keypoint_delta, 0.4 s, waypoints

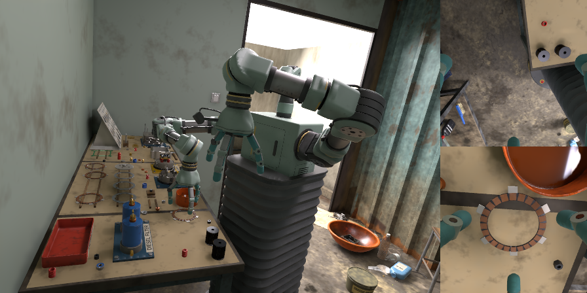R -76 499 991, 0 100 0, 99 0 -12, 106, tips 0 -61 147, 53 31 146, -53 31 146. L 50 207 640, 0 100 0, -63 0 78, 142, tips 0 82 147, 71 -41 147, -71 -41 147. Base. Camera 550, 3 24 97, 99 -13 0

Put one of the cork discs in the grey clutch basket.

R499539499497501501506499503t500501500i500500500m499500500 L500500500501500500501500500 B500500500
